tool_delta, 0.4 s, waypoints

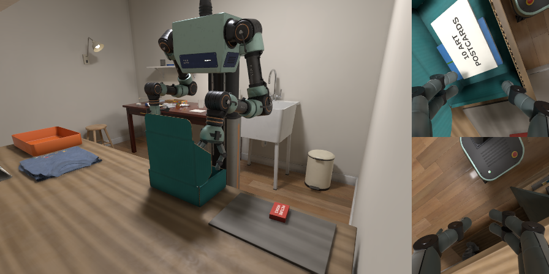R -289 330 1224, 0 100 0, 39 0 -92, 26, tips 0 -22 145, 12 21 147, -12 21 147. L -1 333 730, -17 97 -19, 89 24 38, 66, tips 0 41 146, 12 -42 147, -12 -42 147. Base. Camera 1230, -1 29 96, 100 2 0

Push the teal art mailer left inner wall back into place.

R500501500500500500501t500499501i500500500m500500500 L411552507493510539494t500499500i500504500m500504500 B500500500
